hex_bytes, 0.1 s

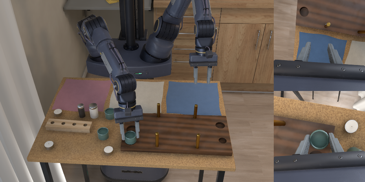R -58 972 963, 5 95 -30, -99 0 -16, 47. L 252 849 1161, 0 97 -26, -100 0 1, 43. Base. Camera 1026, -2 61 79, 100 3 0

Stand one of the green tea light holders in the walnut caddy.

7F88038128008008009FD8008008008008008009C3800800800
